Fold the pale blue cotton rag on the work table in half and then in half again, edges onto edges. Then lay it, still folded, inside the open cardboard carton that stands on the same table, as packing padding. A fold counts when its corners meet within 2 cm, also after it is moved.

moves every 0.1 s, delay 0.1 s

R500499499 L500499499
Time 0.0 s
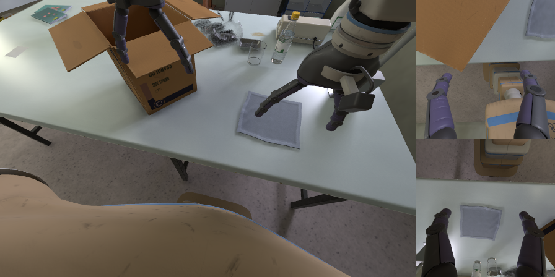C560 R546565299500600500403500524126t500426646i500574647e589484264 L472550325500600500597500477126t500575646i500426647e426478293 E514560

R502506502501501500500
R504518508503502499500t500501500i500499500
R507531515504503499500t500512500i500488500
R508539520503503499500
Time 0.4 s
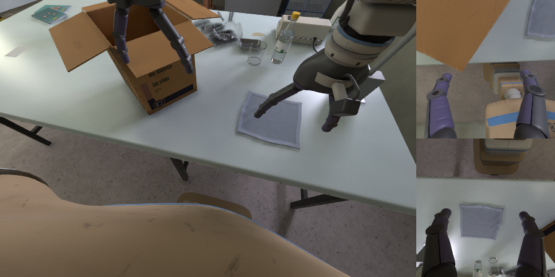C560 R548572303501600503403500526125t500429647i500570647e590488268 L472550325500600500597500477126t500575646i500426647e426478294 E514560

R509543522503502500500t500511499i500489499
R510544523503502500500t500507499i500497499
R509544523t500504500i500496500e497527520
R509543523502501499500t500498501i500493501
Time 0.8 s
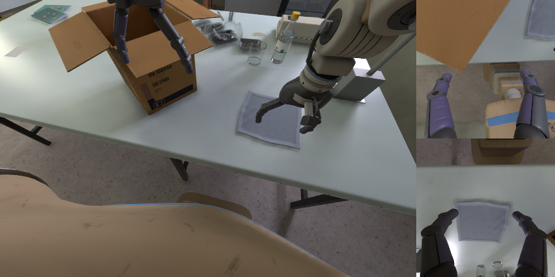C560 R552591313502600505404500529102t500441646i500560647e590499277 L472550325500600500597500477126t500575646i500426647e426478293 E514560

R509542522503501499500t500508502i500478501
R508541521503502499500t500500501i500496500
R508536517504503499500t500513500i500485500
R506528512505503499500t500497498i500511499
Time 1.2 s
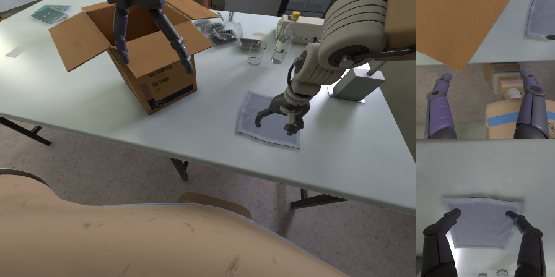C560 R555608322503600508405501531086t500445648i500548647e588511283 L472550325500600500597500477126t500575646i500426647e426478293 E514560

R504518506505502499500
R501507502
R500500500501501500500
hold
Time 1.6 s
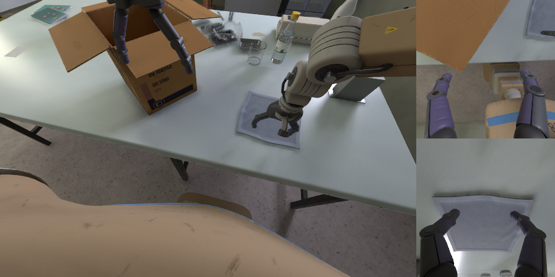C560 R556613324504599512406500533098t500442646i500557647e588514284 L472550325500600500597500477126t500575646i500426647e426478293 E514560

hold
hold
R501500499
R503502499
R504503499
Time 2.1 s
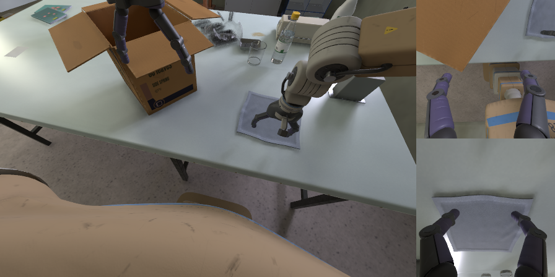C560 R556613324504599512406500534099t500442646i500557647e588515285 L472550325500600500597500477126t500575646i500426647e426478293 E514560

R503504499
R502504499
R500504499
R500504499
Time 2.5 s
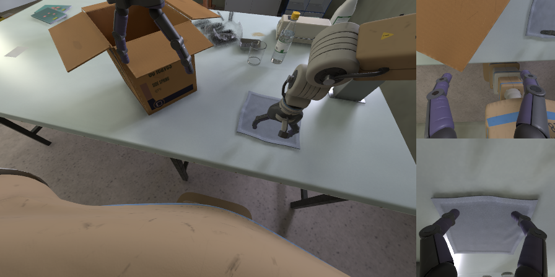C560 R557615324504599512406500534099t500442646i500557647e589516285 L472550325500600500597500477126t500575646i500426647e426478293 E514560

R500505499
R500505499
R500505499
R500505499
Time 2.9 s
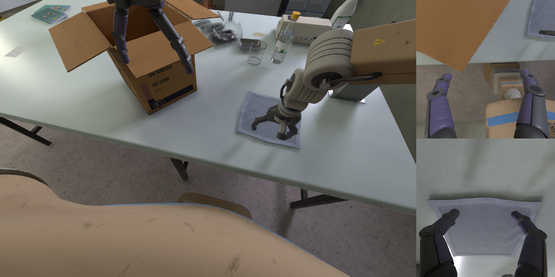C560 R557618324504599512406500534099t500442646i500557647e589518285 L472550325500600500597500477126t500575646i500426647e426478293 E514560

R500505499
R500504499e498502501
R500504499e498502501
R500505499e497504502
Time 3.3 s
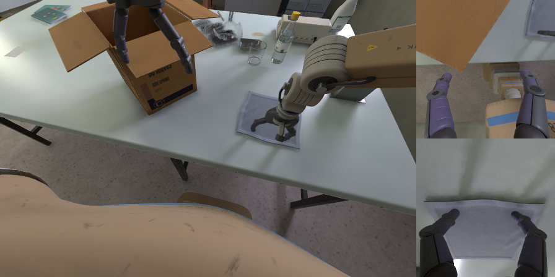C560 R557620324504599512406500534099t500442646i500557647e588519286 L472550325500600500597500477126t500575646i500426647e426478293 E514560

R500505499
R500505499
R500505499 L500499498
R500498499t500500501 L500499499
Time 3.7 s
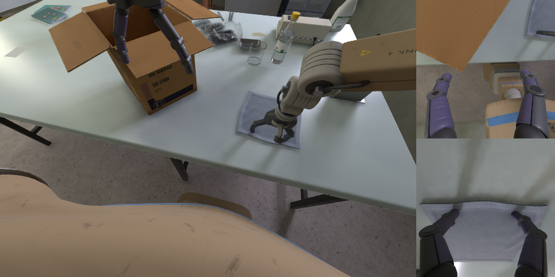C560 R557622324504599512406500534099t500441645i500557646e588521286 L472550325500600500597500477126t500575646i500426647e426478294 E514560

Rt500501501
R501499499
hold
hold
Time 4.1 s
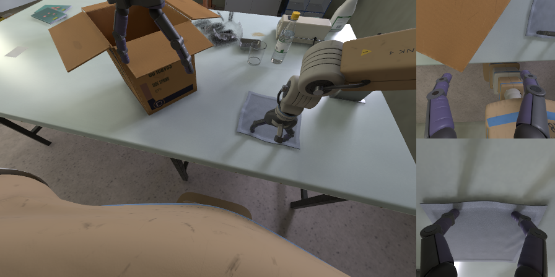C560 R557622324504599512406500534099t500442646i500558647e588520286 L472551325500600500597500477126t500575646i500426647e426478293 E514560

hold
R498500491
R497500482500499500500
R496500474500498500500
